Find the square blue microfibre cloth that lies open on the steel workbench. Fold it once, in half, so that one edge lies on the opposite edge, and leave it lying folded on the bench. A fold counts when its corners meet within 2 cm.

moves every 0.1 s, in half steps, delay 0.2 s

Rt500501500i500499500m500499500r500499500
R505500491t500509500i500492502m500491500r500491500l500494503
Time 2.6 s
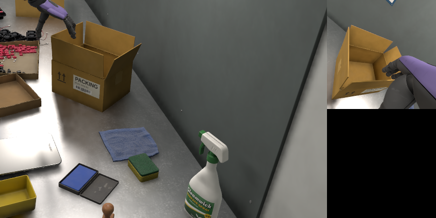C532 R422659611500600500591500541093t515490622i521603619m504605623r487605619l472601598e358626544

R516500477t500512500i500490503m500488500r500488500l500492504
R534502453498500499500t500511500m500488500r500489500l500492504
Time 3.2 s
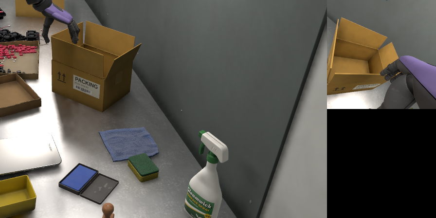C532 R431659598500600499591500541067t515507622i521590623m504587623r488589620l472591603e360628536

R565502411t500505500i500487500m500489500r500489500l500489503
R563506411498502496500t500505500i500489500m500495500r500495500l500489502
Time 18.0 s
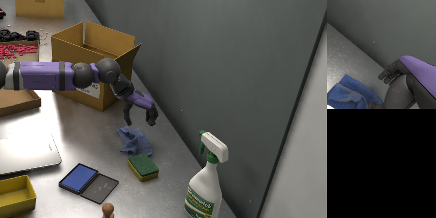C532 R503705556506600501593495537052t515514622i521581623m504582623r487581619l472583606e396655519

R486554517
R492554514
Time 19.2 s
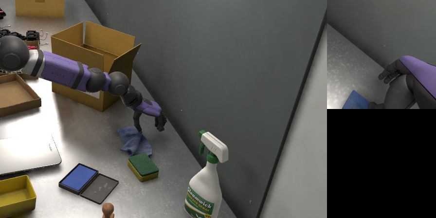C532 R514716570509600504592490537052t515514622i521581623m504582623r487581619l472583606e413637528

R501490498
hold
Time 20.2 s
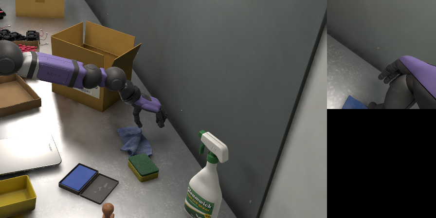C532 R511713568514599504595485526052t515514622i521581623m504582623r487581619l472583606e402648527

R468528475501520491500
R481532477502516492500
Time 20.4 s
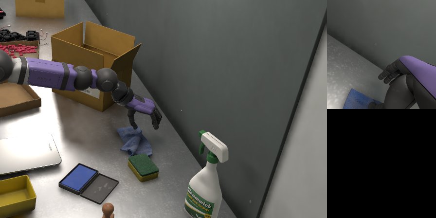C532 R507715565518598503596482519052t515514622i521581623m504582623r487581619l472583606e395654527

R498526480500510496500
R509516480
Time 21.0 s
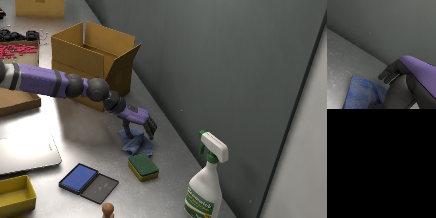C532 R507720559522598502597478511052t515514622i521581623m504582623r487581619l472583606e394655525

R534492464
R536488465
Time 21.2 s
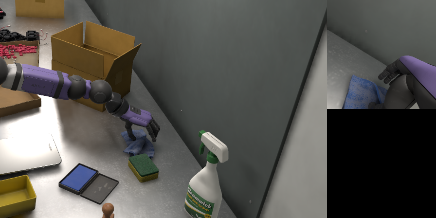C532 R510719556522598502597478511052t515514622i521581623m504582623r487581619l472583606e396653524

R539488465
R539486465
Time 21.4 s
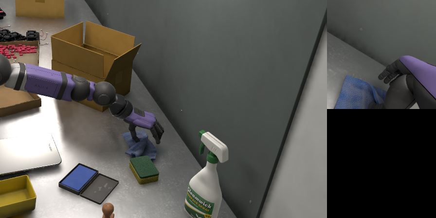C532 R514718552522598502597478511052t515514622i521581623m504582623r487581619l472583606e400651523

R539488465
R538488466
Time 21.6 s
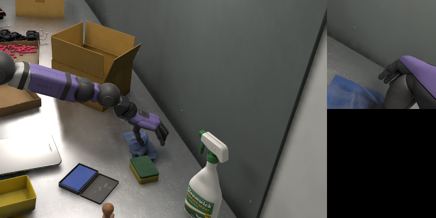C532 R518717549522598502597478511052t515514622i521581623m504582623r487581619l472583606e403649522

R536482470
R533474475
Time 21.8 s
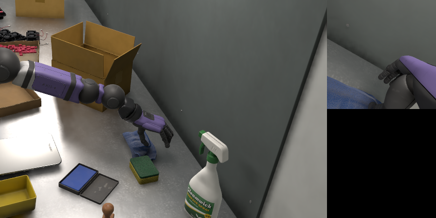C532 R521716545522598502597478511052t515514622i521581623m504582623r487581619l472583606e407645521

R518462485
R504450493
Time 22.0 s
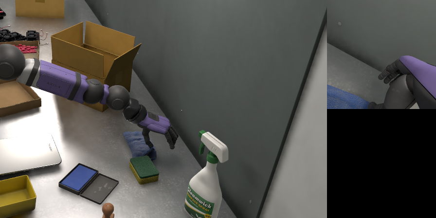C532 R525713543522598502597478511052t515514622i521581623m504582623r487581619l472583606e410642519

R487442502
R478442506
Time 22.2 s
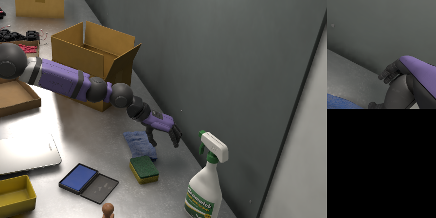C532 R526708542522598502597478511052t515514622i521581623m504582623r487581619l472583606e409644519

R477450508
R480464507
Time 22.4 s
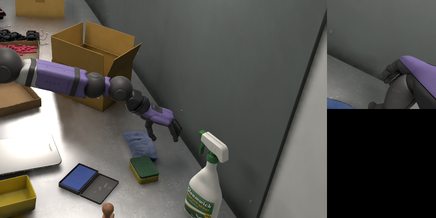C532 R524703542522598502597478511052t515514622i521581623m504582623r487581619l472583606e406647518

R489480503
hold
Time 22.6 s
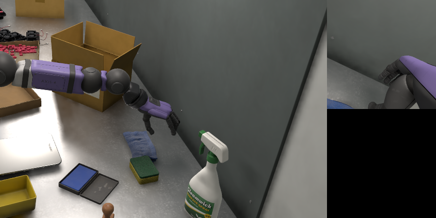C532 R522699543522598502597478511052t515514622i521581623m504582623r487581619l472583606e403650519

R500500500
hold
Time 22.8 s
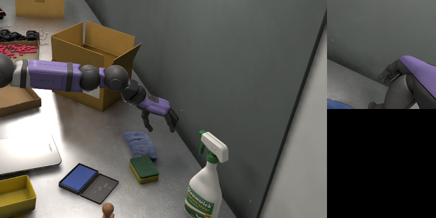C532 R521698543522598502597478511052t515514622i521581623m504582623r487581619l472583606e402650519

hold
R493508508
R483516518
R468530532
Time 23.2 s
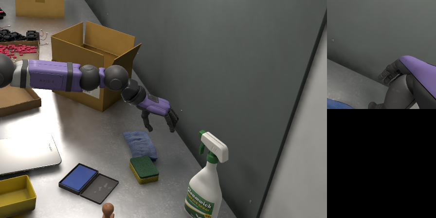C532 R521698543522598502597478511052t515514622i521581623m504582623r487581619l472583606e402650519

R458538541
R453546545
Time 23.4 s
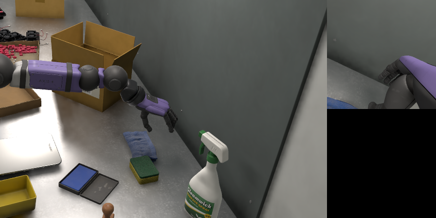C532 R519700545522598502597478511052t515514622i521581623m504582623r487581619l472583606e400652520

R453552545
R460556537
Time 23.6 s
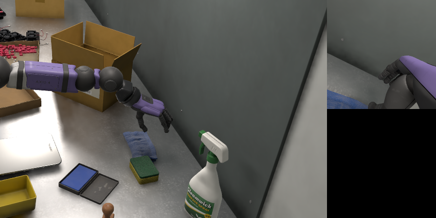C532 R515704549522598502597478511052t515514622i521581623m504582623r487581619l472583606e396654522

R470560529
R481550517
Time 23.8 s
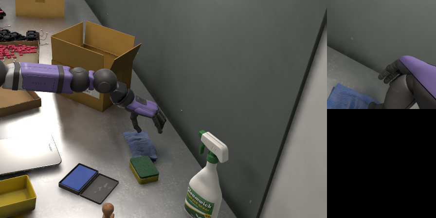C532 R510709554522598502597478511052t515514622i521581623m504582623r487581619l472583606e393656523

R491536508
R496518502
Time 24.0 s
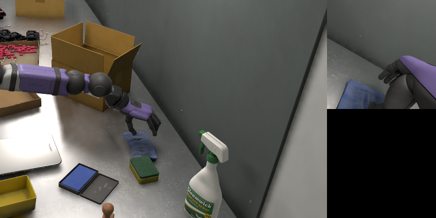C532 R507715556522598502597478511052t515514622i521581623m504582623r487581619l472583606e392656524

hold
hold
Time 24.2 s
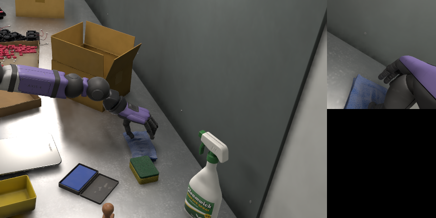C532 R507718557522598502597478511052t515514622i521581623m504582623r487581619l472583606e392656524

hold
R500502500
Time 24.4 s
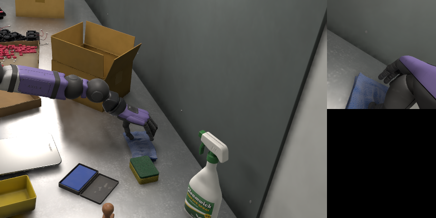C532 R506718557522598502597478511052t515514622i521581623m504582623r487581619l472583606e392656524

R500504500
R500506500
R501508498
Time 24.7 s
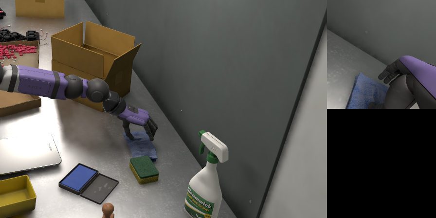C532 R506719557522598502597478511052t515514622i521581623m504582623r487581619l472583606e392656524

R501508498
R500508500
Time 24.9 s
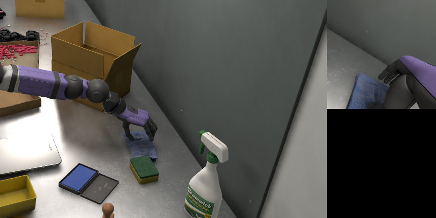C532 R506719557522598502597478511052t515514622i521581623m504582623r487581619l472583606e393656524

R500508500
R500508500
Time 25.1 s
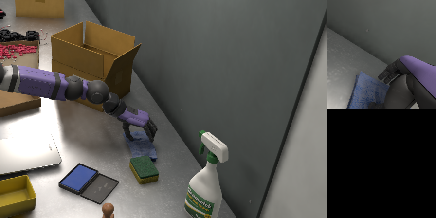C532 R507720557522598502597478511052t515514622i521581623m504582623r487581619l472583606e393656524

R500500500t500499500
hold
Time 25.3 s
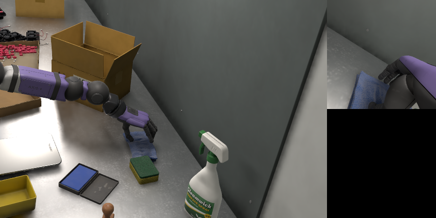C532 R507721557522598502597478511052t515515622i521581623m504582623r487581619l472583606e393656524

hold
hold
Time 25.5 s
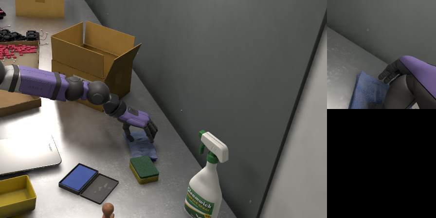C532 R507720557521598502597478511052t515515622i521581623m504582623r487581619l472583606e393656524

Rt500498500
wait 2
R497500501
R497502505
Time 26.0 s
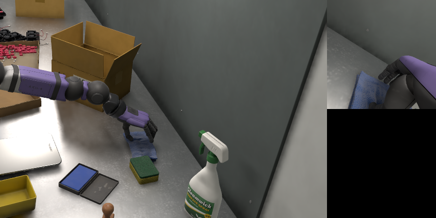C532 R507720557522598502597478511052t515514622i521581623m504582623r487581619l472583606e393656524

R496502511
R494502518
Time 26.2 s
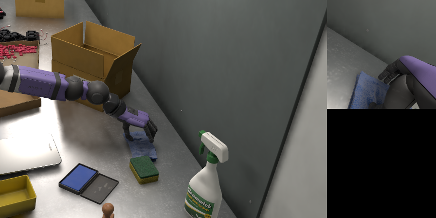C532 R506720557522598502597478511052t515514622i521581623m504582623r487581619l472583606e393656524

R492502521
R492502521t501499501
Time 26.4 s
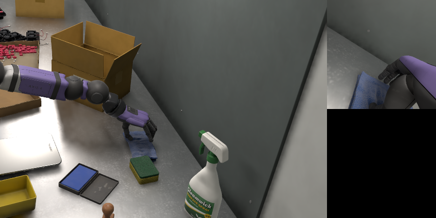C532 R506720559522598502597478511052t514514622i521581623m504582623r487581619l472583606e393656525

R495500516
R497502510
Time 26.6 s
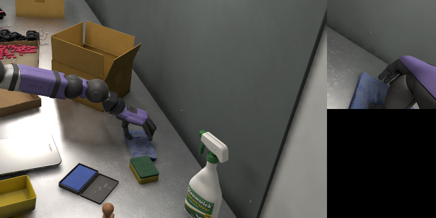C532 R505720561522598502597478511052t514514622i521581623m504582623r487581619l472583606e393656526

R497502505
hold
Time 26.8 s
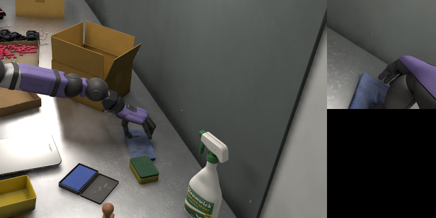C532 R505720562522598502597478511052t514514622i521581623m504582623r487581619l472583606e393655527

R499502502
Rt502498500
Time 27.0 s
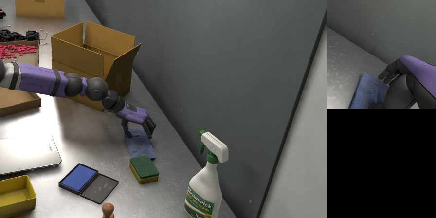C532 R505720562521598502597478511052t514514622i521581623m504582623r487581619l472583606e392655527

hold
R500496500t502494500i500504500m500504500r500504500l500504499
R500482500t502493500
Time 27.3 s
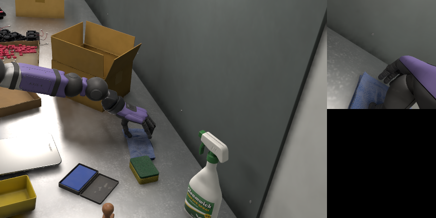C532 R505720562521598502597478511052t515514622i521581623m504582623r487581619l472583606e393655527

R497462498t501493500l500503499
R491436495t500497500
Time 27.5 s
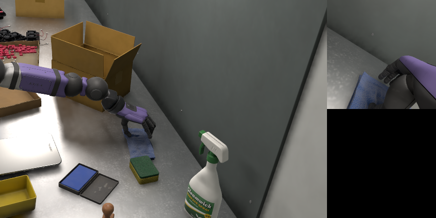C532 R505719562521598502597478511059t516510622i521584623m503584623r487584619l472586605e392656527

R481422489t499501500
R466424478t499503500
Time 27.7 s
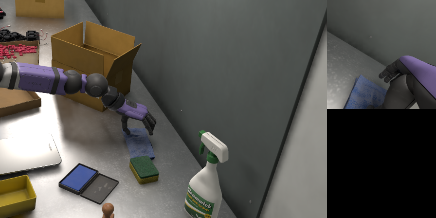C532 R504713562522598502597478511063t516507622i521585623m503585623r487585619l472586605e390657526

R452434470
R443444463
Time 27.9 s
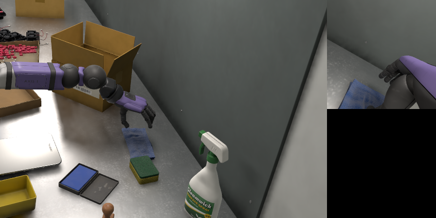C532 R501705560522598502597478511062t516509622i521585623m503585623r487585619l472586605e386660525

R447452467
R459466474
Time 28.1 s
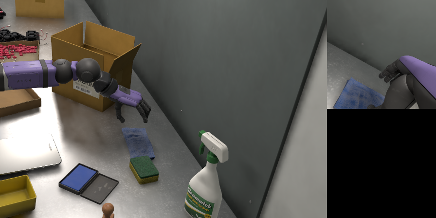C532 R496699557522598502597478511060t515510622i521585623m503585623r487585619l472586605e381663522

R475480483
hold
